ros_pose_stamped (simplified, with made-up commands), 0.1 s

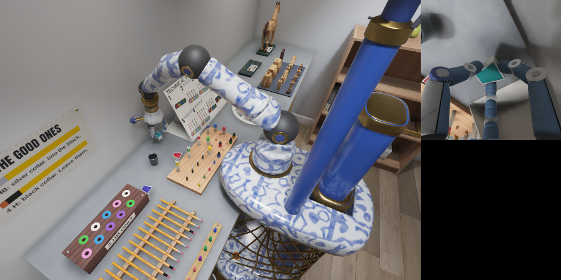R 603 8 69, 1 1 -100, 42 -91 0, 27, tips 0 -22 146, 18 10 146, -19 11 146. Base. Camera 10 593 822, 33 -63 -70, -88 -47 2
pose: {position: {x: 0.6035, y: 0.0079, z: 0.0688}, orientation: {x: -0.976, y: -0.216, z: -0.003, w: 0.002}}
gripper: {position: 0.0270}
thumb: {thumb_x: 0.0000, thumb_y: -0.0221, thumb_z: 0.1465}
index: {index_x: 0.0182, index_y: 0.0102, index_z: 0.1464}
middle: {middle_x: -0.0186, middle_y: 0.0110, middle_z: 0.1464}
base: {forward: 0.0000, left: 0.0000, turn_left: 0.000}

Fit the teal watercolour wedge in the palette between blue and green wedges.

pose: {position: {x: 0.5680, y: -0.0029, z: 0.1157}, orientation: {x: -0.979, y: -0.205, z: -0.003, w: 0.002}}
gripper: {position: 0.0122}
thumb: {thumb_x: 0.0000, thumb_y: -0.0156, thumb_z: 0.1442}
index: {index_x: 0.0104, index_y: 0.0060, index_z: 0.1427}
middle: {middle_x: -0.0104, middle_y: 0.0063, middle_z: 0.1426}
base: {forward: 0.0000, left: 0.0002, turn_left: 0.000}
